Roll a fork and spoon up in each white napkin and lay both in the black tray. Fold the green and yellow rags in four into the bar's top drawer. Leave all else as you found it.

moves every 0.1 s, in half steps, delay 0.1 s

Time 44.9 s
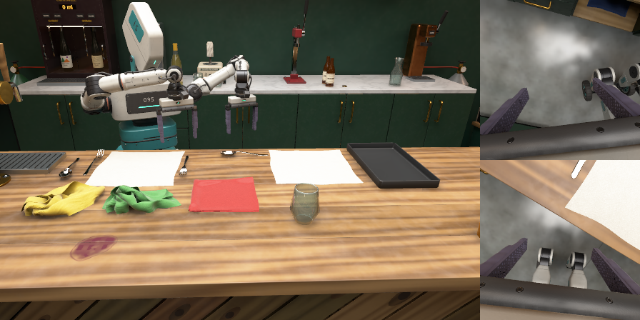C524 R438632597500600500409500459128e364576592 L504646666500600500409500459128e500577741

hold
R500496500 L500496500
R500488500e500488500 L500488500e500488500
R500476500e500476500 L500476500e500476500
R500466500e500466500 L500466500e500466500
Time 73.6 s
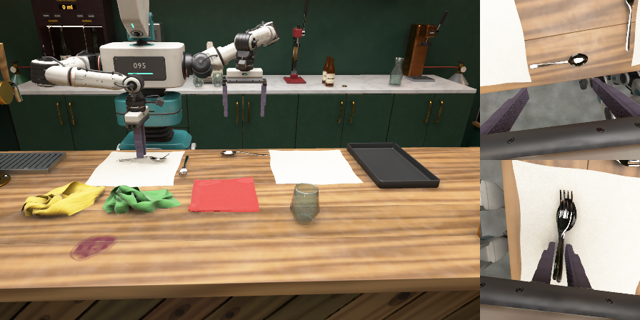C524 R410632554499600500496500400022e336556555 L506600577500600500400500497128e531531648

hold
hold
R498482500500498498500 L478506499500514500493
R498464500502496498503 L454514496500526500487
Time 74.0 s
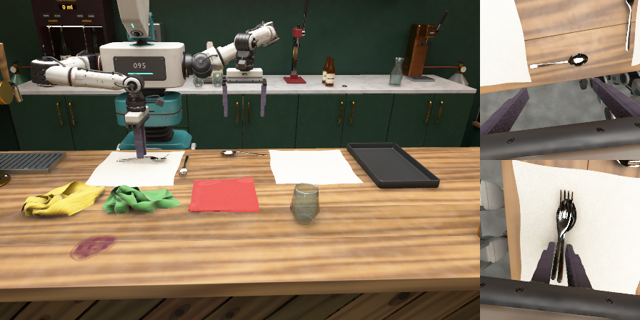C524 R410632554499600500496500400022e336556555 L506600577500600500400500497128e531531648

R496464500 L446518494500530500500
R496474502500498500504 L446518494500532500479
R496486504500496500500 L444518494500532502500
R492496504 L440516494500534502491
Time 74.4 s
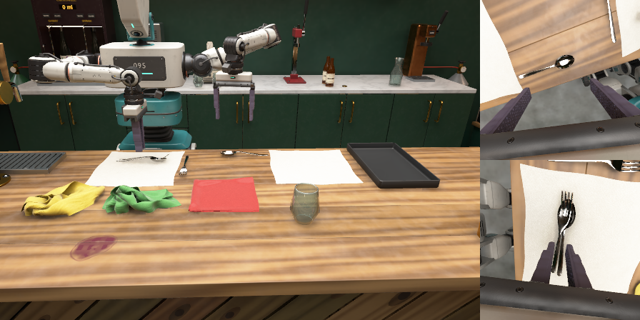C524 R410625555500600500498500400026e334553556 L495603576501600500402501519108e533532641

R490500506 L436518494500534500500
R488500508500500500503 L434518494500534500492
R486502512500498500500e488494502 L432518494500536502500
R486502514e482490503 L430518496498536502492
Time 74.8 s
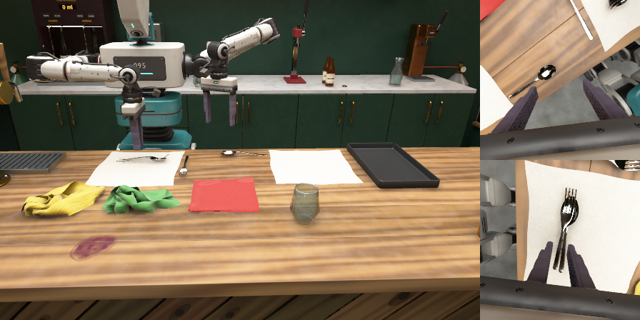C524 R408625556500600500500500400029e332553556 L481607575501600500410501544091e529525630

R484500513500498500500e482494503 L428520494498534502500
R481500515500498500503 L428520494500534502492
R481500515 L430518494500534502500
R481502517 L432520494500534502492e460486435
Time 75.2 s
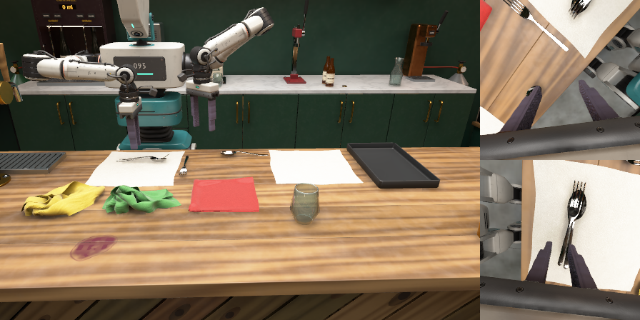C524 R404625559500600500501500400032e329551557 L466612574501600500425501566075e520516616

R481502517500498500500 L434520494500534502500e470506431
R479502515500498500503 L436522492500534502492e477522427
R479502515 L440522492500534502500e478530431
R481502515502498500500 L444522494498536502492e474526439
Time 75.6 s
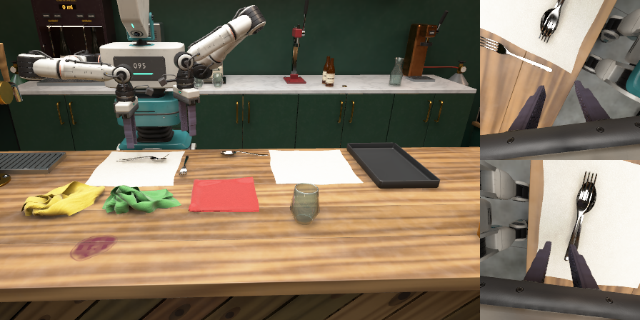C524 R400625563501600500502500400035e325551557 L451617573501600501446500584059e512516600

R483502515 L452522496498536502500e474524447
R484502513500498500503 L456522494500534502492e476526453
R486502512 L464524495500534502500e475522461
R486502510 L470524497500532502500e477518467
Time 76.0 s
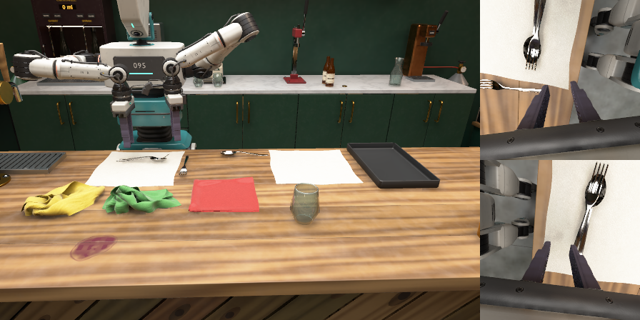C524 R396626566501600500504500400038e321552558 L439621572500600500470500595043e505522587

R488506510 L476526497500524502500e487530468
R490514510 L480526497500514500497e497548466
R492522508 L484528497500508500500e501556468
R492528506 L486530498500508500500e503558472
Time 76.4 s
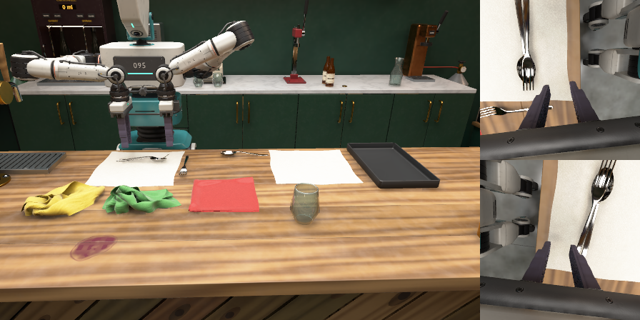C524 R393627568501600500504500400038e318552559 L434627571500600500489500599040e502529580

R492530506 L492526498498508502500
R494530506 L498516500
R496518504 L502506500500502500500
L502500500
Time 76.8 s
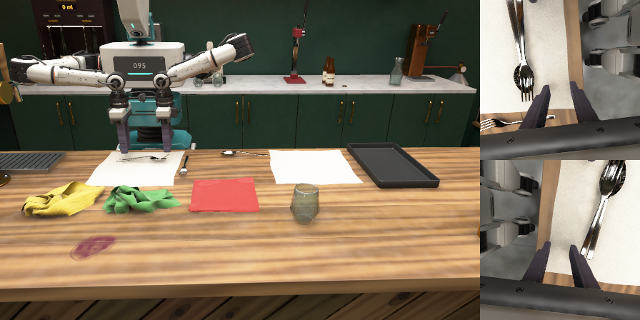C524 R391634569501600500504500400038e317556559 L432632571499600500494500600040e502537576

R500500500
hold
L500496500
L508474500e507474516
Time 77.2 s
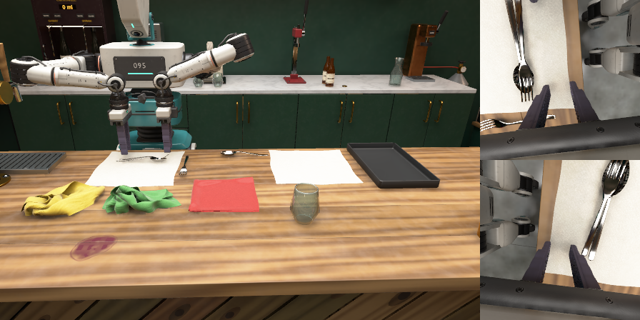C524 R391635570501600500504500400038e317556559 L432632571500600500494500600040e502537576

L518452503500502500500e517456533
L528448503
L534454503
L540462503
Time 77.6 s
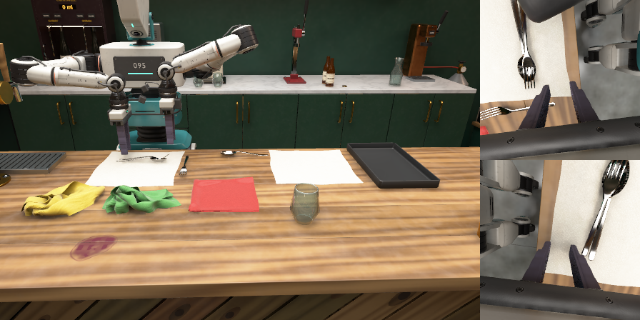C524 R391634570501600500504500400038e317556559 L437623571500600500495500600040e506530582

L546468504
L554474506e544492556
L562476504e546496562
L570480504
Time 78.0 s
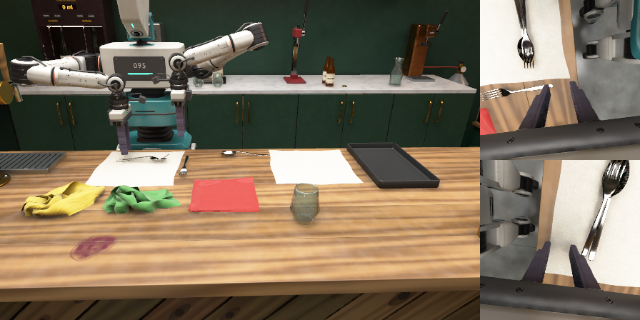C524 R391635570501600500504500400038e317556559 L448616572499600500495500600040e516529593

L572488506
L546494504
L514498500
hold
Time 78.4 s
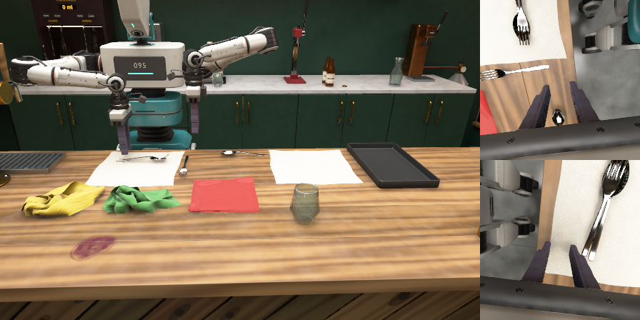C524 R391634570501600500504500400038e317556559 L459613573499600500495500600040e526533606

hold
hold
L502500500
L504500498
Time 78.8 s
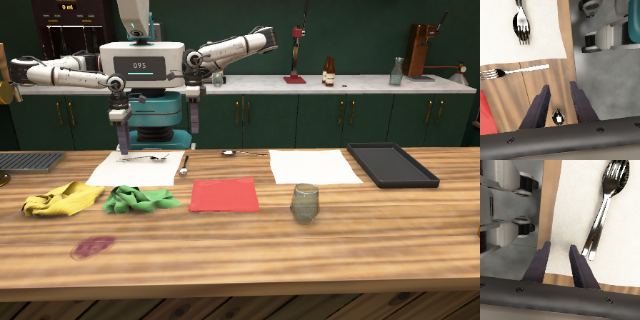C524 R391634570501600500504500400038e317556559 L459613573500600500495500600040e526533606

L510498496498496500500
L514498496498492500500
L518498497498490500500e505498518
L522496495498488500500e507494524
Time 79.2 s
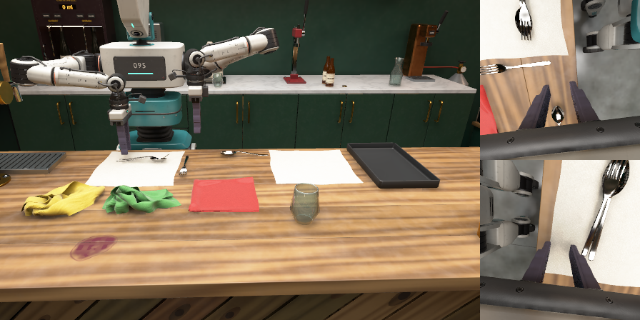C524 R391634570501600500504500400038e317556559 L462613572500600499491501600040e527534608

L526494495498486500500e511500528
L530496495498484500500e513504530
L532498495498482502500e515506535
L532498497498480502500e517510537
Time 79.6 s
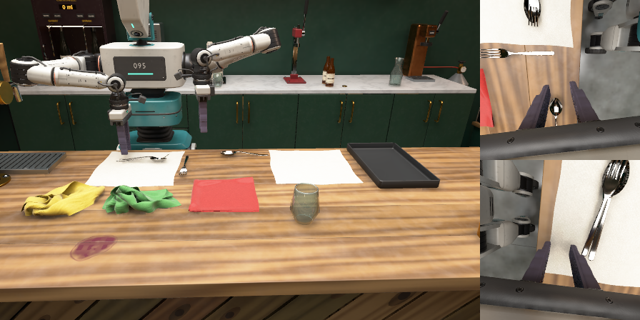C524 R391634570501600500504500400038e317556559 L468612571499600497480502598040e530534614

L530498499498480504500e515512539
L530498499498478506500e517518543
L528500501498478508500e515522543
L524504503498478508500e515530539
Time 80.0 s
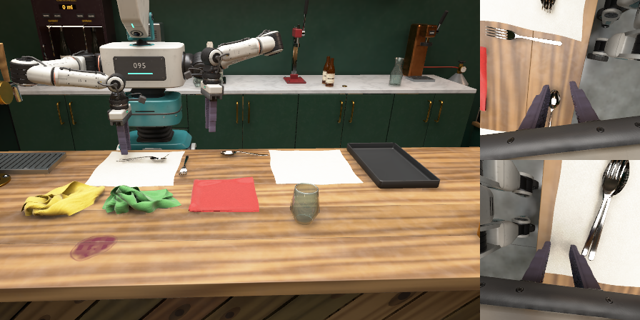C524 R391634570501600500504500400038e317556559 L475612571495600495464503593040e533538623

L518506503498480510500e515536539
L510508500500482512500e515540533
L502510500499482516500e511546528
L494512500499484516500e509550522
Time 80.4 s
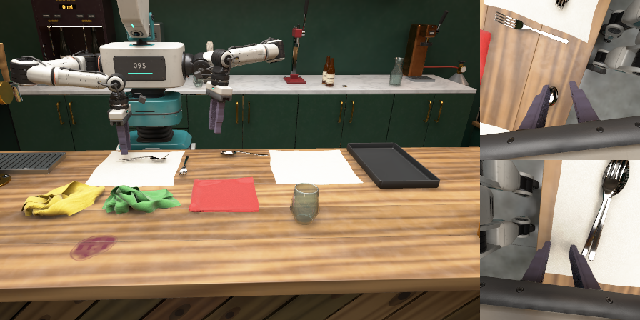C524 R391634570501600500504500400038e317556559 L478613571487599493450500587040e537546631

L486512500501486518500e508556514
L476514499501490518500e506556506
L468514495501494518500e504556500
L458514495501498520500e498558488
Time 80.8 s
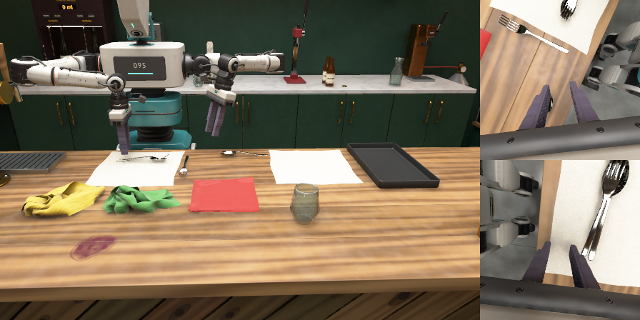C524 R391634570501600500504500400038e317556559 L474616571474596491443492582040e538559635

L450512494503500518500e499560480
L442506492503504516500e495560466
L436504492501508516500e489552458
L432504494502512514500e486542449
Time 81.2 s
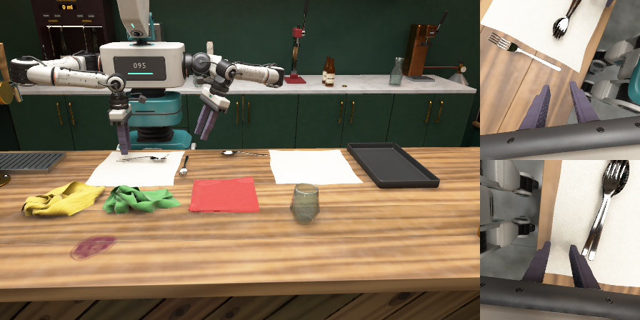C524 R391634570501600500504500400038e317556559 L462618569460592494446482582040e538572630

L432500498502514510500e484532443
L432498500502516508500e480526439
L434498502500518506500e478520439
L438498504500520502500e474510433
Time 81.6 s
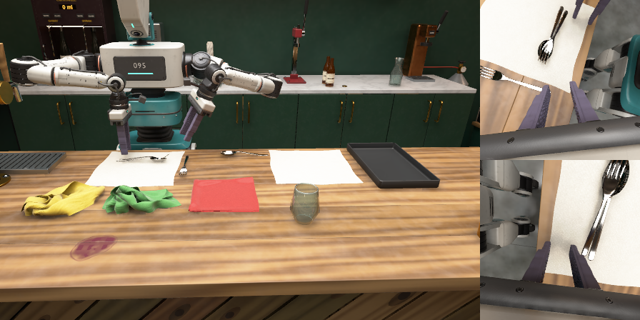C524 R391634570501600500504500400038e317556559 L447619569453588500457477588040e534580617

L442498506498520498500e472498431
L448498508498520494500e470488431
L454500510498520492500e470480435
L462502509496520490500e470474439
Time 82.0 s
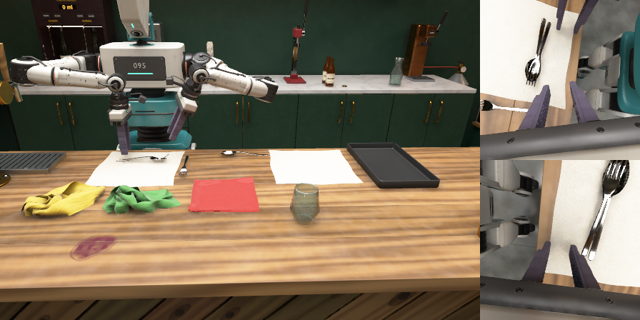C524 R391634570500600500504500400038e317556559 L434618570457590507471479593040e528580602

L472504509494520486500e470468443
L480504507495518484500e468464447
L484506505495516484500e470458453
L490508506495514482500e469458457
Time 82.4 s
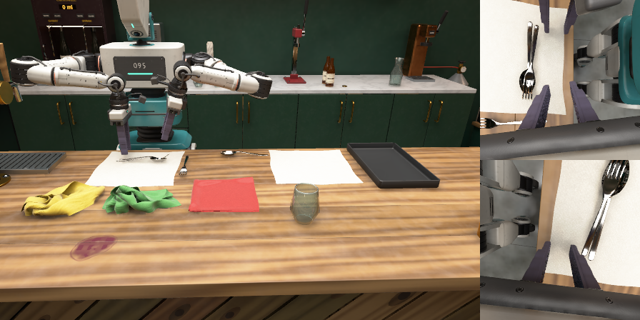C524 R391634570500600500504500400038e317556559 L428619572469595509483485597040e521573589

L498506502495512482500e473460465
L502506500493512482500e471458469
Re498498500 L506506498493510482500e475458475
L508506496495508484500e475460479
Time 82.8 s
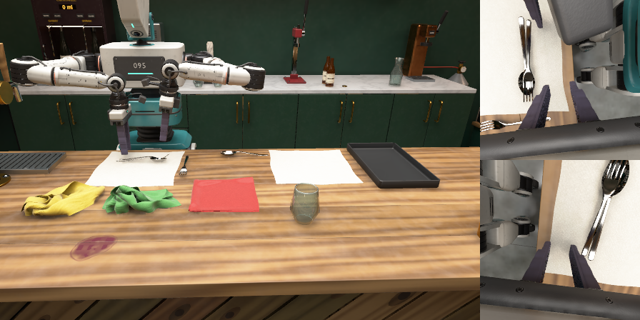C524 R391634570501600500504500400038e317556559 L428621573483598506491492599040e514564580

L510504494494506486500e480464485
L510502494494504486500e484466487
L510502494494504488500e484474489
L510502494496504490500e490478494
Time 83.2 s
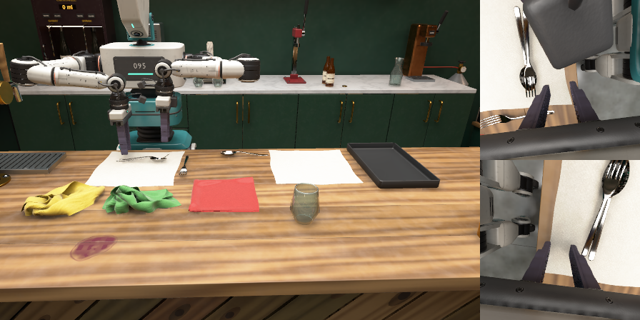C524 R391634570501600500504500400038e317556559 L430622571495600502494497600040e509556576

L508502496496502492500e488482494
L504500498e490492496
L502500500498500498500e500494500
hold
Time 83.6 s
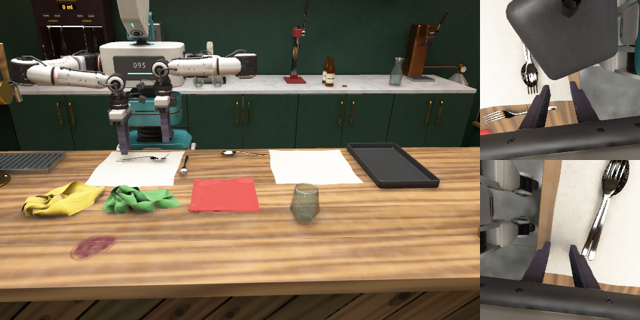C524 R391634570501600500504500400038e317556559 L432622571500600500495500600040e507552575

L500500500
hold
hold
L498524498
R502502498500498502500 L496548496502502500500
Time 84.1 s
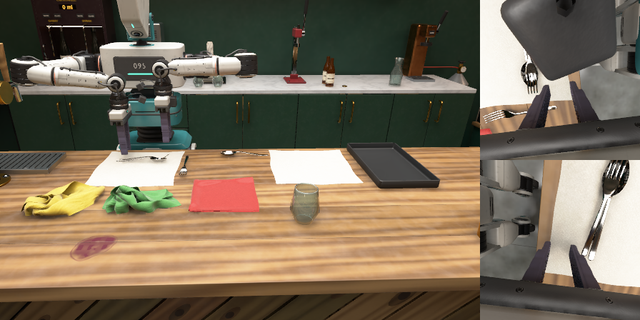C524 R391634570501600500504500400038e317556559 L432622571500600500496500600040e507552575

R502504496 L496550496
R500504498 L498542496
R498506500 L500534500
R500508498 L500528500
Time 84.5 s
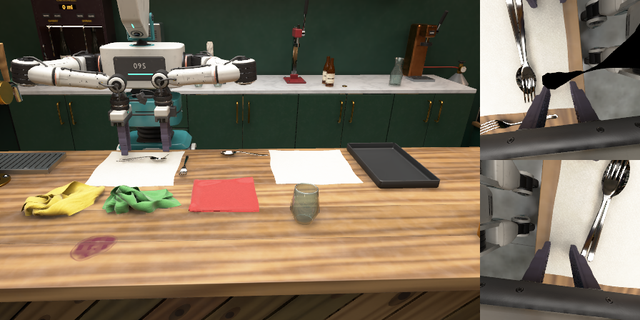C524 R391635569500600500505500400038e318556559 L431632570500600501496499600040e506557574

L500516500
L500504500
hold
hold
hold
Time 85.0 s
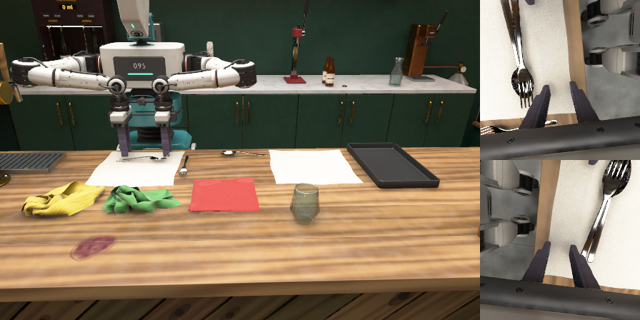C524 R391636569500600500505500400038e318557558 L431636570500600501496499600040e506560573

R500504500 L500502500
R498506500 L500504500
R500508500 L500506500
R500508500 L500506500
R500508500 L500506500
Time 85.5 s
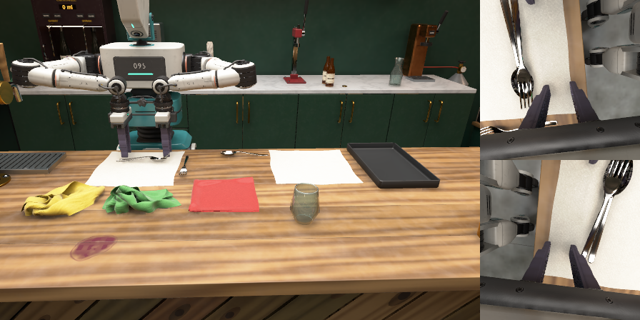C524 R391637569500600500505500400038e318558558 L431637570500600500496500600040e506560573

hold
L500506500500500500497
hold
R500506500
L500506500500500500496
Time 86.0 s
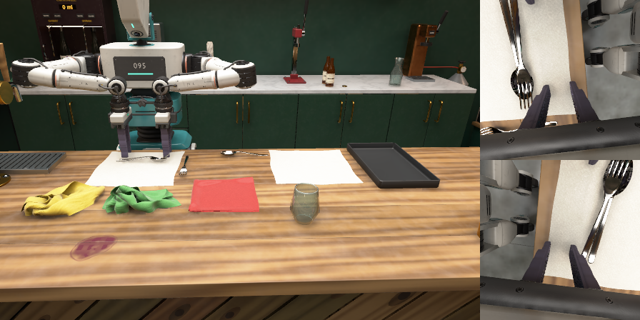C524 R391637569500600500505500400038e318558558 L431637570500600500496500600040e506560573

L500504500
hold
hold
R500506498500500500495 L500504498500500500497
R500506496 L500504494
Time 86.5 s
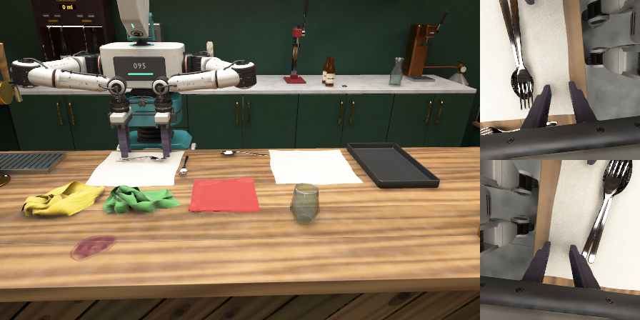C524 R391637569500600500505500400038e318558558 L431637570500600500496500600036e506560573

R500506492500500500490 L500506492500500500495
R500506490 L502506492
R500506490500500500490 L502506490500500500494
R500508490 L500506490
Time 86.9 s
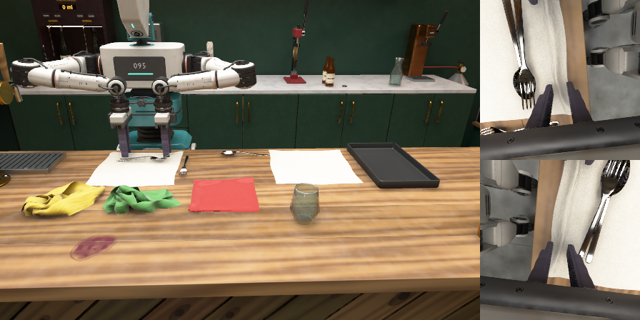C524 R391637568500600500505500400028e318558558 L431637569500600500497500600028e506560573

R498508490500502500494 L500506492500498500495
R498508490 L500506492
R498508492500500502495 L502504492500500500494
R498508492 L502506494
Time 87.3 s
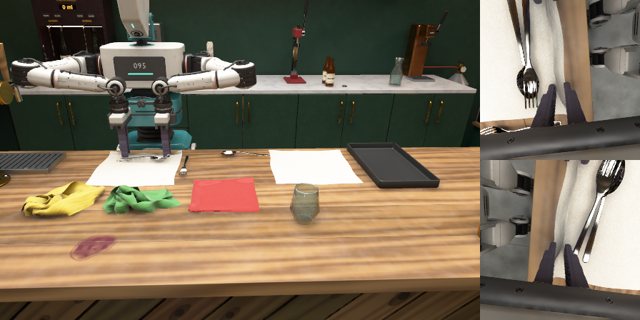C524 R391637566500600500504500400016e317558559 L431637567500600500496500600017e506560573

R498508492500500500496 L502506494500500500497
hold
R500508494500500500495 L500506496500500498495
L500506496
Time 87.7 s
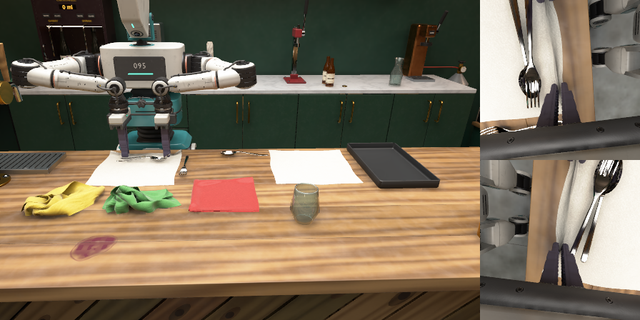C524 R391637566500600501505500400006e317558559 L431637567500600500496500600007e506560573

L500506496500500500500
hold
hold
hold
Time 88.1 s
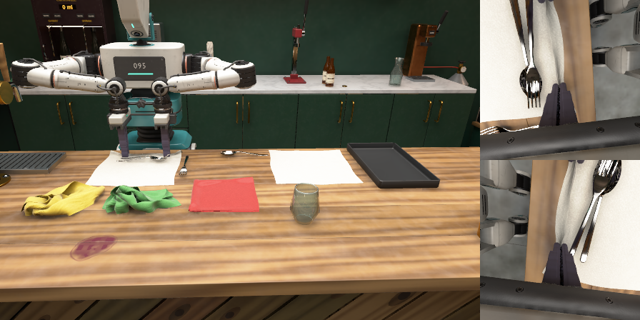C524 R391637565500600500505500400002e317558559 L431637566500600500496500600002e505560573

R498506498
L502508498
hold
R498508498
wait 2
R498502498504502502500 L502500498504500500500
R498494496508502502500 L502492498508500500500
R500488496508500500500 L500486498508500500500
